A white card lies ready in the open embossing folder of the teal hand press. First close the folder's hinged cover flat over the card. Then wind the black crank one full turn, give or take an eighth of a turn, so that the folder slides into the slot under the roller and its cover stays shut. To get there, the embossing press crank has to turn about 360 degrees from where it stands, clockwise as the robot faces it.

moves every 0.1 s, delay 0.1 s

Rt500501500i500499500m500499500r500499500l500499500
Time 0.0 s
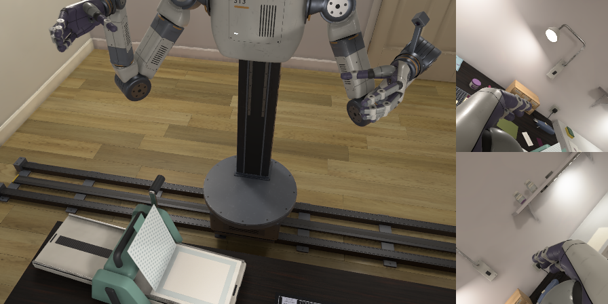C544 R424590439545510411411494454096t515488623i521606624m504606625r487607622l472604602e423669510 L572610410402515488488504599096t515512623i521394624m504394625r487393622l472396602e615676483

Rt502508501i501500500m500487501r500492502l499492504
Rt503513502i501487503r499487503l497489505
Rt503516501i502487503m499489501r496487502l497489505
Rt502516501i503487503m499487500r496487501l497489504
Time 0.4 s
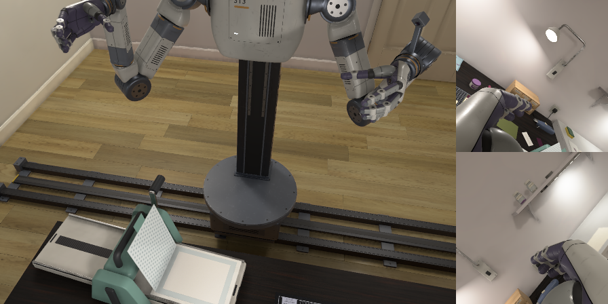C544 R424590439545510412411494454079t517501625i522595627m504594626r486595624l469594607e423669510 L572610410402515488488504599096t515512623i521394624m504394625r487393622l472396602e615676483

Rt502512499i503487501m500487499r498487501l498488503
Rt501507500i501487501m501488499r500487500l499488503
Ri500487501m501488498r501487499l499488502
Rt500501500i499487499m500488497r502488499l500488501
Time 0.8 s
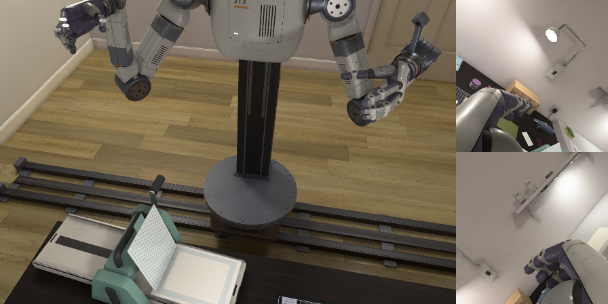C544 R424590439545510412411494454052t519512625i525580629m504578625r484578624l467579611e423669510 L572610410402515488488504599096t515512623i521394624m504394625r487393622l472396602e615676483

Ri499487499m500488497r502488498l502489500
Ri498487498m500489496r502488497l503490500
Ri498488497m501489495r501488497l504490499
Ri498488497m501489495r501489496l504490498
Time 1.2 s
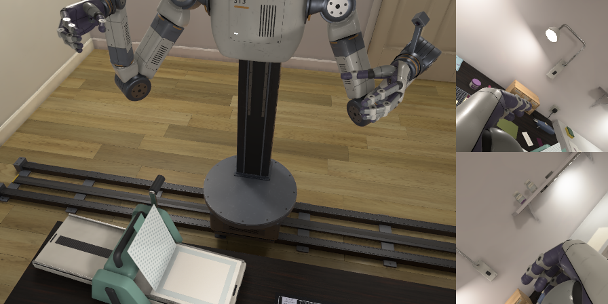C544 R424590439545510412411494454035t519513625i523563626m504563620r486563621l470565611e423669510 L572610410402515488488504599096t515512623i521394624m504394625r487393622l472396602e615676483

Ri499488496m500490494r502489495l504490498
R500501499i499488496m500490494r502489495l504490497 L498501499t500494501i500506501m500507500r500507500l500505503
R502507496502500500500i499489495m500491494r502490494l504491497 L489504497501498499500t500489501i500512501m500512500r500512500l500509505
R505514492505500499500i499490495m501491493r501490494l504491496 L478508494502496497500t500487501i500514501m500512500r500512500l500509504
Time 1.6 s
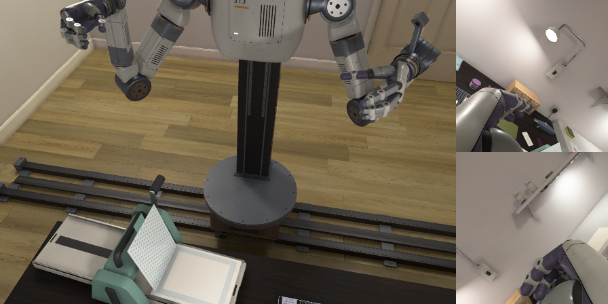C544 R425591439545511412411495454021t519513625i521548621m505550613r489549615l475552608e424669510 L570611410402516487487503599090t515506624i521401626m504400625r487400622l472400605e615677483

R507522487507501498500i499493496m501492493r501490493l504491496 L464513491503494496500t500487500i500511500m500512500r500512500l501510504
R509528485509501498500i499495496m501492492r501491493l504491495 L455516488503493495500t500488500i500511500m500512500r500512500l501508503
R511531484510501498500m502493492r501491492l504492495 L450518487504493494500t500488500i500511500m500512500r500512500l500517502e473506489
R511531485510501498500i500498498m500493492r501492492l503494496 L449518488504492494500t500488500i500511500m500512500r500512500
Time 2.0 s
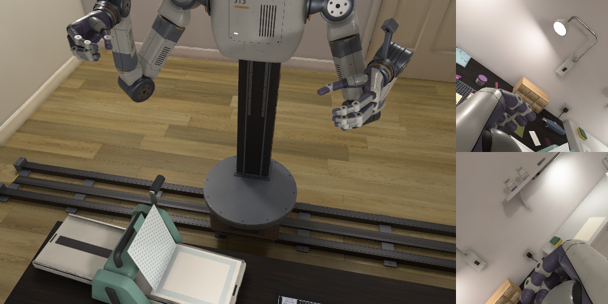C544 R428602433545520413411502455012t519513625i520540616m506539603r490536606l479541602e427672512 L553617405405523479479500598059t515490624i521417626m504416625r488416622l473414610e607678480

R511532485510501497500i500498497m500494491r501493492l502496496 L449518488504492494500t500489500i500512500m500512500r500512500
R512532487510501498500m499494491r501494493l502498497 L450518489504492493500t500490500i500505500m500507500r500507500
R513532488510501498500i500498497m500496492r501496494l502499498 L450518489504492493500t500498500i500506500m500505500r500505500l500504500e472499486
R513533489510500498500i500498497m500498494r500498495l502499497 L450519489504492494500t500497500m500503500r500503500e486494482
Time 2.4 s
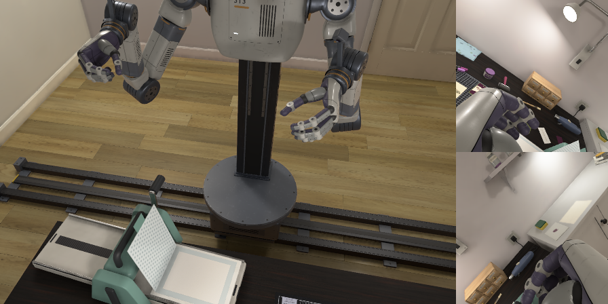C544 R433616428544531416410512457007t519513625i520537613m506532592r491529597l480536598e431675513 L532625400410533471468497595037t515479625i521427626m504427625r488426622l472424609e594679475

R513533491511500498500i500498497m500500495r500499496 L450519489504492494500m500501500e488491479
R513533492511501498500i500498497m500500496r500499496l502499497 L451519489504492494500t500491498i500505499m500503499e487488474
R514532493510501497500i500498497m500501496r500499496l502499497 L449519490504492494500t500497499i500502499m500502499e486484470
R514533494510501497500i499498497m500501496r500500496l502499497 L449519491504492494500t500501500i500499500m500501500e486479466
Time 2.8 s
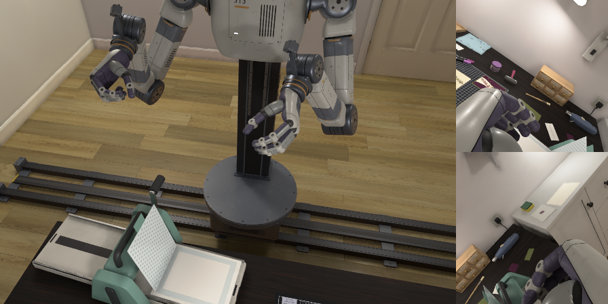C544 R439630424545541421411521460006t519513624i520535609m506532586r491528592l480534594e434677514 L512633396417542463457494590028t515473623i521432625m504430625r488429622l472427609e589675464

R514533496510501498500i499499497m500501496r500500496l502499497 L449519491504492494500t500503501e482475464
R514534497510501498500i500499497m500501496r500500496l502499497 L450519491504492493500e475475467
R515534498510500498500i500499497r500500496l502499497 L449519492504492493500e462480477
R515533499510500498500i500499497r500500496l502499497 L448519492504492494500e452486489
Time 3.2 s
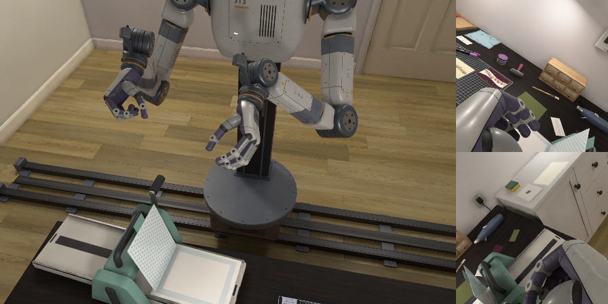C544 R445644423546550427411529465006t519513624i519533604m506533580r491528587l481532590e439680517 L491641392426551456446494584032t515477624i521430625m504430625r488429622l472427609e578665452

R515533501510501498500i500499497r500501497l502500497 L448519493504493494500e449486495
R515532503510501498500i500499497r500501497l502500497 L449518494504493494500e455477489
R513528503509500498500i500499497r500501497l502500497 L456516495503494495500e465470484
R511523503507500498500i500499497r500501496l502499496 L465513495503494496500e473470484
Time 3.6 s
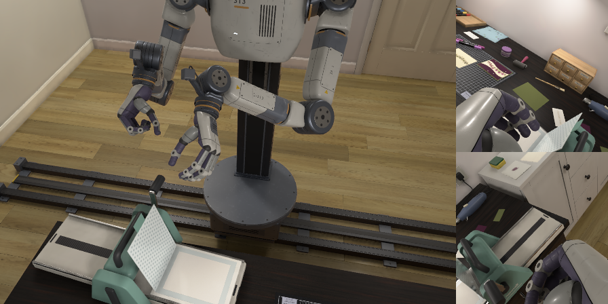C544 R451657424547559434412536470005t519513624i519532600m506533580r491529582l481532587e443682519 L471649389435559452438495578032t515476624i521430625m504430625r488429622l472427609e559656448

R509517502505501498500i500499497l502499496 L474510497502496497500e479474488
R506511502504501499500i500499497r500501497l502500496 L482507498502497498500e485480492
R503506501i500500497r499501497l502500496 L491504499e492489496
R501502501i500500497r499501497 L497501500
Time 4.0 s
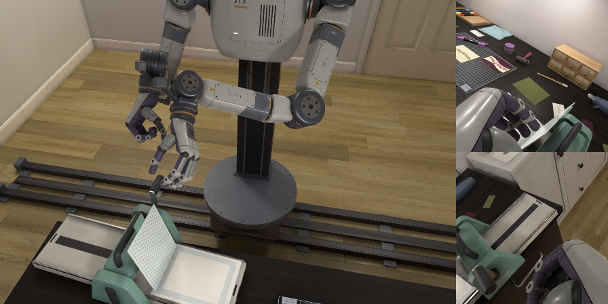C544 R453663425547562437412539473004t519513624i519530596m506533580r491530578l481531582e445682520 L463652388439562450434495575032t515476624i521430625m504430625r488429622l472427609e552648444

Ri500500497l502500496
Ri500500496l502500496
Ri500500496l502500496
Ri500500496l502500496 L499502496500499500500e499496497
Ri500500496l502500496 L497506490501498500500e498489493
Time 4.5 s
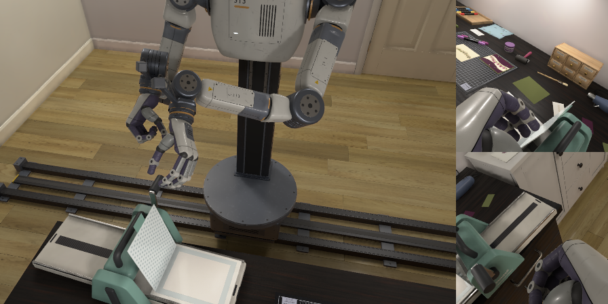C544 R453663425547562437412539473004t519513624i519530591m506533580r491530575l481531578e445683520 L463652388439562451434495575032t515476624i521430625m504430625r488429622l472427609e552648444

Ri500500496 L496510483502497500500e496483491
Ri500500496l502501496 L496514478502496500500e495479490
Ri500500496 L496517475502495500500e492477490
Ri500501497 L496519473502495500500e490477492
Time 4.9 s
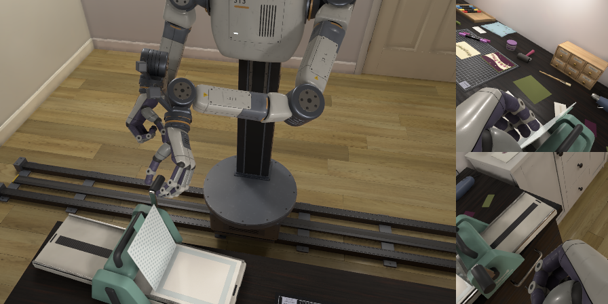C544 R453663425547562437412539473005t519513624i519531586m506533580r491531574l481531575e445683520 L461657380442563449430493571032t515476624i521430625m504430625r488429622l472427609e550640440

Ri500501497r500500501l502501496 L499518474503496501500e491480494
Ri500501497 L503516476504496502500e494484496
R501501499l502501497 L508510482505495505500e499493497
R502502498502500499500 L512504489507493507500e503501499
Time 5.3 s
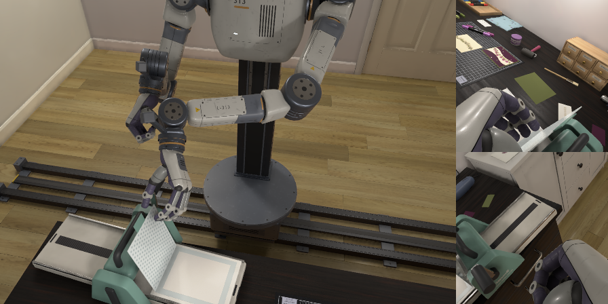C544 R453663425547562437412539473005t519513624i519532582m506533580r491531575l481532571e445683520 L462664370444564448426488566032t515476624i521430625m504430625r488429622l472427609e548633438

R504503497503500498500 L518500493509492508500
R505504496504501497500 L524500492509492508500
R507506494505501496500 L528502491508492508500
R508507493507502495500 L530504491508492508500
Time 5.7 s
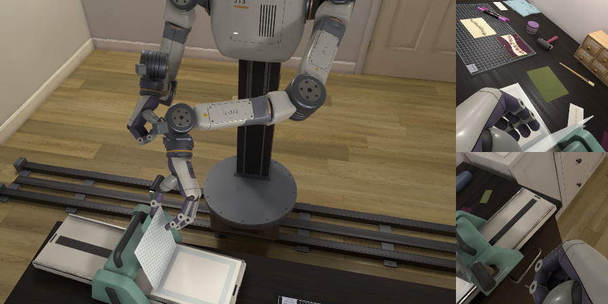C544 R455664424548563439413543476005t519513624i519532581m506533580r491531575l481532571e446682517 L469664366442564449421473555032t515477624i521430625m504430625r488429622l472427609e553636437

R508508492508502495500 L529506492509492508500
R508508492508502495500 L527509492509492508500
R508508493508501495500e502497485 L526511491509492508500e518506498
R508508493508501495500e498496486 L526514492509492508500e517506498
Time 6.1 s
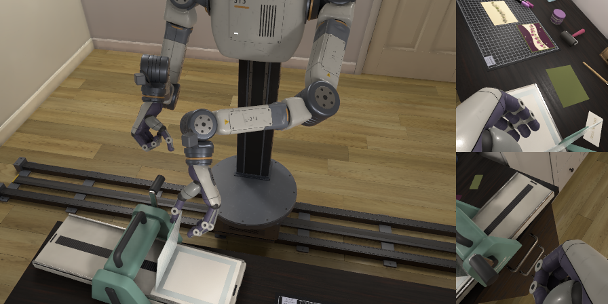C544 R458668421552565445416552483005t519513624i519532581m506533580r491531575l481532571e449682510 L481667363441563450420457542032t515477624i521430625m504430625r488429622l472427609e561639436

R508508493507502495500e497495486 L524516492509492508500
R508508492507502495500e498495487 L523519493509492508500
R508508492508502495500e499495487 L521521494509491508500
R508508492508502495500e499495487 L519522495509492507500
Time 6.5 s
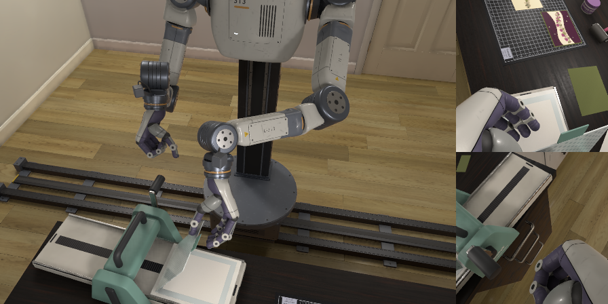C544 R462671418555567450420559491005t519513624i519532581m506533580r491531575l481532571e448679504 L491674360439563452422444526032t515477624i521430625m504430625r488429622l472427609e567643436

R508508493508502495500e499495487 L517523495509492507500
R508509493507501495500e499495488 L515525495509492508500
R509508493507501495500e500495488 L512523497509492508500
R508508493508502495500e500495488 L510521500510492507500
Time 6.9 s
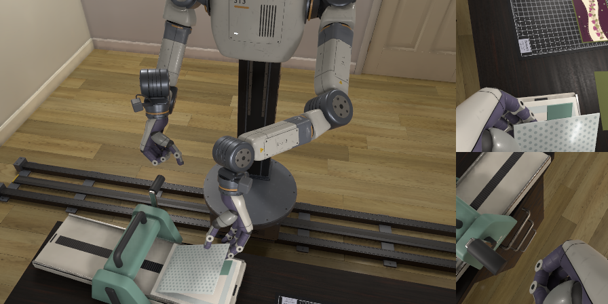C544 R465675415559568457424565499005t519513624i519532581m506533580r491531575l481532571e448678499 L497684358438562453426433509032t515477624i521429625m504430625r488429622l472427609e569646438

R508508492508502495500e499494488 L507516503510492507500
R508509492508502495500e499494489 L505512505509492508500
R508508493507502494500e498494489 L505509509507494506500
R508508493507502495500e496493490 L505505512
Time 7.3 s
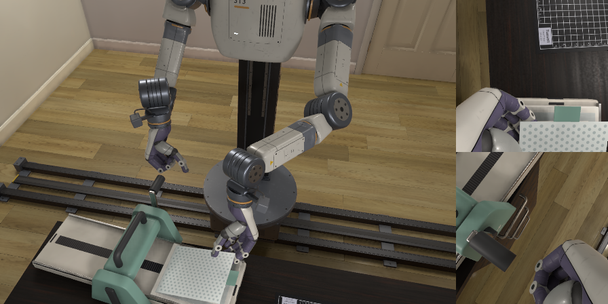C544 R469678412563568462430570509005t519513624i519532581m506533580r491531575l481532571e448675494 L500690359436562454434425491032t515477624i521429625m504430625r488429622l472427609e570649439

R507507494507501496500e495493490 L505503515
R506506494506501496500e497494491 L505502517
R505505496504501496500e497495494 L507500519499501499500
R504504496503501497500e496495496 L510496521497503498500
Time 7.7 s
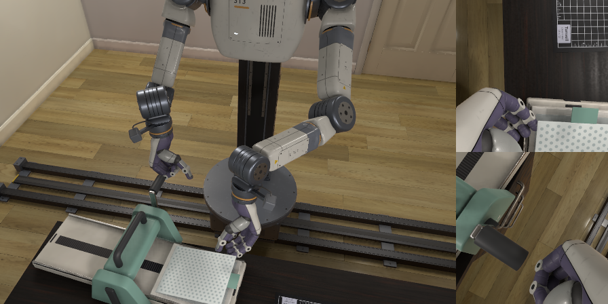C544 R472681410567567467435574517005t519513624i519532581m506533580r491531575l481532571e446672491 L502692366436562454435425489032t515477624i521429625m504430625r488429622l472427609e576653441

R502502498e496496497 L511494519495504496500
R501501499501500500500 L510492515495504496500
L507493509496503497500
hold
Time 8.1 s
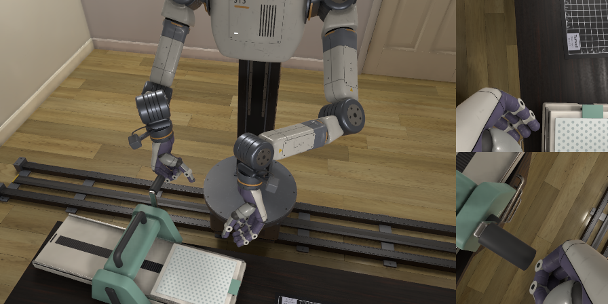C544 R473682409568567468436574519005t519513624i519532581m506533580r491531575l481532571e445671490 L507689373437562453431428497032t515477624i521429625m504430625r488429622l472427609e583656443

hold
hold
hold
L501499500
R498500496 L504496503499501499500e502504503
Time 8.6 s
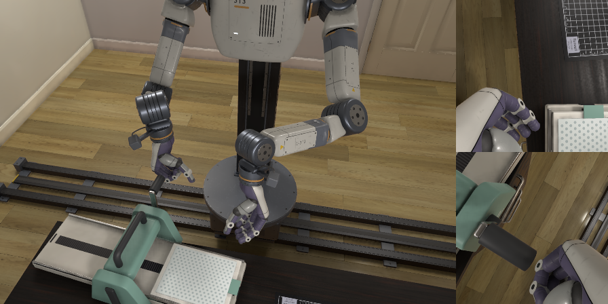C544 R473682409568567468436574519005t519513624i519532581m506533580r491531575l481532571e445671490 L507689373437562453430428499032t515477624i521429625m504430625r488429622l472427609e583656444

R496500490e492493493 L508492506498502498500e503509507
R494500484500501500500e487488489 L513487511496504497500e505514512
R492500480e485484487 L518483513495505495500e512512511
R493500478e487483485 L520481515494505495500
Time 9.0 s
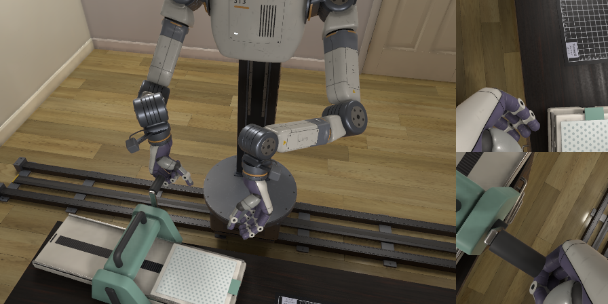C544 R471682404567567468436574520005t519513624i519532581m506533580r491531575l481532571e441667486 L511685376437562453428431504032t515477624i521429625m504430625r488429622l472427609e586661447

R492500480e491485486 L520480514494504495500
R488500486 L519481515494504495500
R483502494 L519481515495505495500
R476507502500500500500 L517484513495505496500
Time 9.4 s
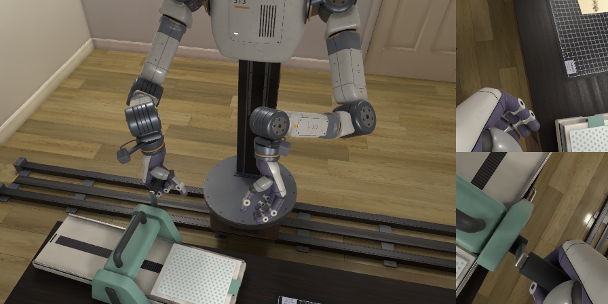C544 R467682397567567468436574520005t519513624i519532581m506533580r491531575l481532571e438663483 L519676382439563452424437515032t515477624i521429625m504430625r488429622l472427609e595661449

R471515507i500500499 L514486511496504497500
R470523509m500501499 L510490508497502497500
R473529508i501500498 L506493506498501498500
R484537505t498501500 L503497503499501499500
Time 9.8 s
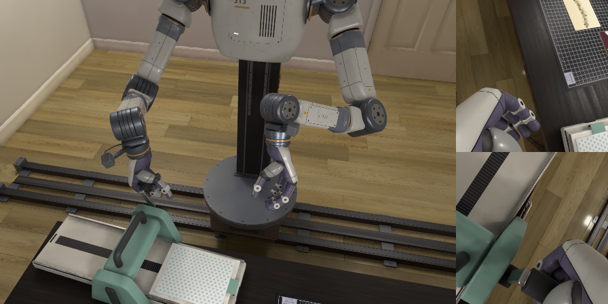C544 R456688400567567468436574520006t519512624i519532581m506534580r491531575l481532571e433665489 L525671386439563451422441522032t515477624i521429625m504430625r488429622l472427609e600660449

R497544501
R508545497 L501500499
R514543495i499500501m500499501
R521536494
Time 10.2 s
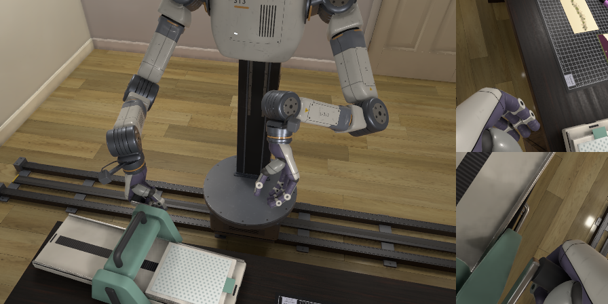C544 R455705400567567468436574520005t517513624i520532579m506534580r491531575l481532571e436669492 L526671387439563451422442522032t515477624i521429625m504430625r488429622l472427609e601660450

R528529492
R535519490
R539507488e519500487
R541491487e516496484
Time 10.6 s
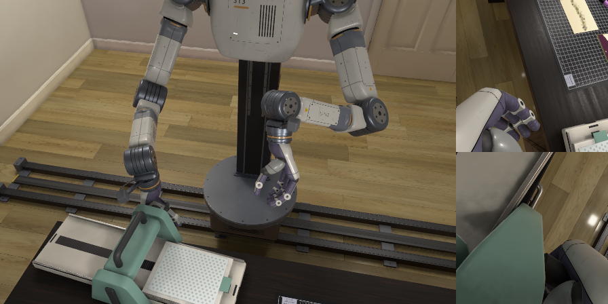C544 R466716397568566468436575520005t517513624i519532580m506533581r491531575l481532571e444670489 L525671387439563451422442522032t515477624i521429625m504430625r488429622l472427609e601660449

R539478488e509491482
R533470490e502488482
R526467493e497485482 L500500500
R517461495e495485485
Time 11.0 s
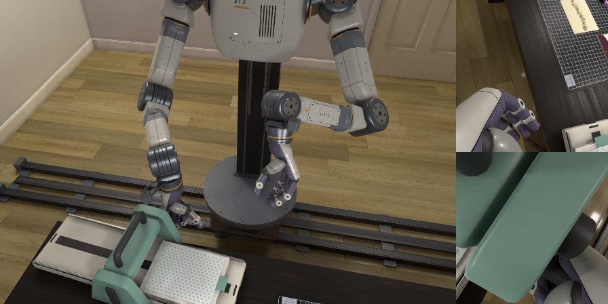C544 R480708392568566468436575520005t517513624i519532581m506533581r491531575l481532571e445666482 L526671387439563451422442522032t515477624i521429625m504430625r488429622l472427609e601660449

R507457499i500499500
R497457502
R489459504i501498500
R479465506i501498499
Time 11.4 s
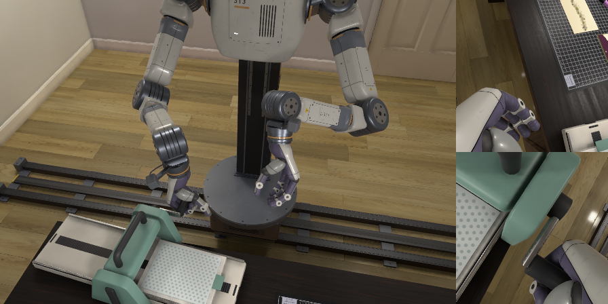C544 R483693392568566468436575520005t517513624i519532581m506533581r491531575l481532571e444663479 L526671387439563451422442522032t515477624i521429625m504430625r488429622l472427609e601660450

R472470508i500498497
R470480509i499500496
R472489508i499501497
R477499507i499502498
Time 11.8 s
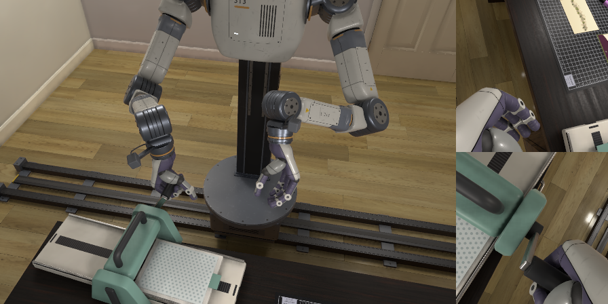C544 R472681395568566468436574520004t517513624i519531579m506533581r491531575l481532571e436660480 L526671387439563451422442522032t515477624i521429625m504430625r488429622l472427609e601660450

R483503505i499503500
R491504503i500502502
Ri501502505
Ri501501505
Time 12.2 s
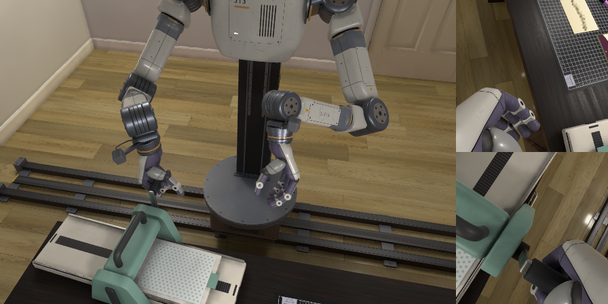C544 R466681397567567468436574520005t517513624i519533580m506533581r491531575l481532571e433660482 L526671387439563451422442522032t515477624i521429625m504430625r488429622l472427609e601660450

Ri501499504
Ri501498500m500501499
R502500502t499491500i501523533m499540542r497525537l498512527
R506501504i501555541m498584541r496551546l494540540e498501502
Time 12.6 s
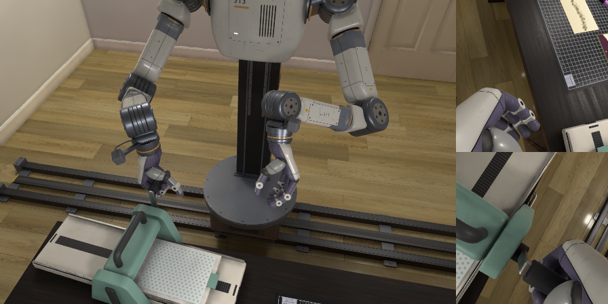C544 R466681397567567468436574520005t517513624i520532585m506534582r491531577l481532572e433660483 L526671387439563451422442522032t515477624i521429625m504430625r488429622l472427609e601660450

R510501510i500548532m499563533r495554536l492551533
R511501518t499497500i500533509m499523504r499536511l494544510e495506512
R511500527498499500500i500512501m500490500r500515501l498522498e486505519
R509498533495498502500t499500500r501506500l500510497e481505525
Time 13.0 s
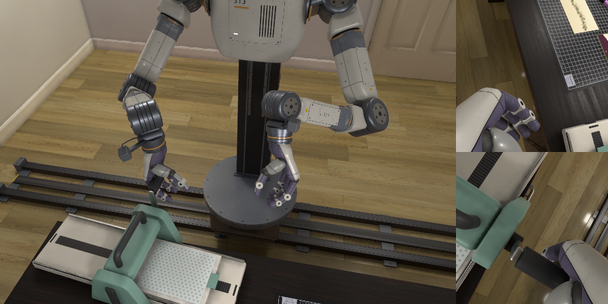C544 R470682402567567468436574520071t516504625i521585625m504596625r487586621l473585611e431662487 L526671387439563452422442522032t515477624i521429625m504430625r488429622l472427609e601660450

R504495536492496504500m500496500
R498490536488494506500
R494486532486493507500
R492484526487494507500
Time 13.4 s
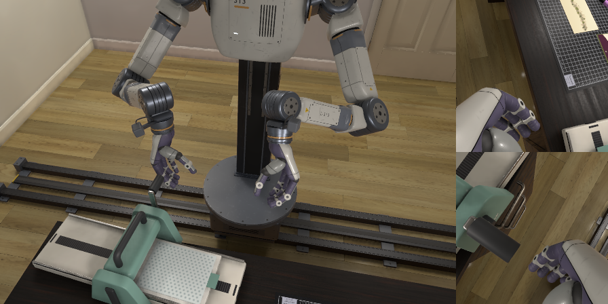C544 R471679417565567463430571506070t515504625i521589626m504590625r487589621l473590609e422664500 L526671387439563452422442522032t515477624i521429625m504430625r488429622l472427609e601660450

R493487517491495505500
R496494507
R499499501499499500500
hold
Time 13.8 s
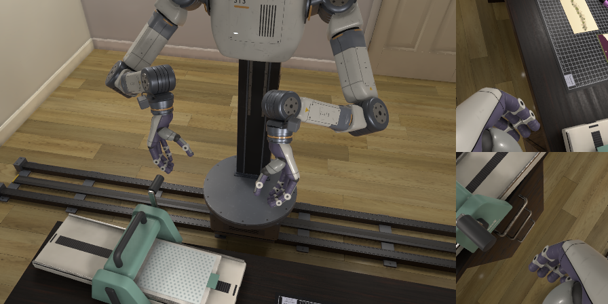C544 R469675422563566459426567494070t515504625i521589626m504590625r487590621l473590609e418663506 L526671387439563451422442522032t515477624i521429625m504430625r488429622l472427609e601660450

hold
hold
hold
hold
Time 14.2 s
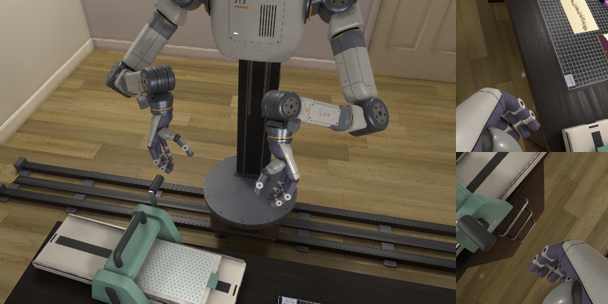C544 R469675422563566459426567494070t515504625i521589626m504590625r487590621l473590609e418663506 L526671387439563451422442522032t515477624i521429625m504430625r488429622l472427609e601660450

hold
hold
hold
hold
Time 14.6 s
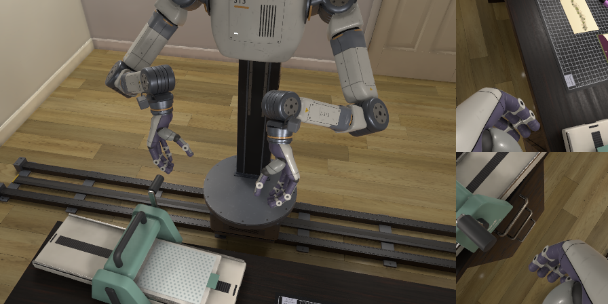C544 R469675422563566459426567494070t515504625i521589626m504590625r487590621l473590609e418663506 L526671387439563451422442522032t515477624i521429625m504430625r488429622l472427609e601660450

done
